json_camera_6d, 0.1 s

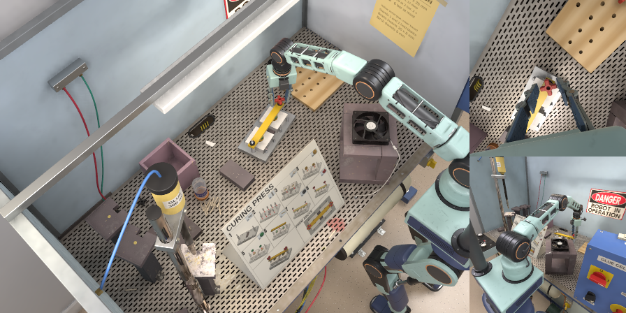R 166 -216 2016, 3 45 89, 98 -18 6, 46. Base. Camera 1746, -9 -51 -86
{"arm": {"position": [0.166, -0.216, 2.016], "rotation": [-0.189, -0.874, 0.447, 0.981, -0.182, 0.059], "gripper": 0.046}, "base": [0.000, 0.000, 0.000]}

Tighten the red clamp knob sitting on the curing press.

{"arm": {"position": [0.166, -0.217, 2.016], "rotation": [-0.185, -0.875, 0.447, 0.982, -0.179, 0.058], "gripper": 0.046}, "base": [0.000, 0.000, 0.000]}
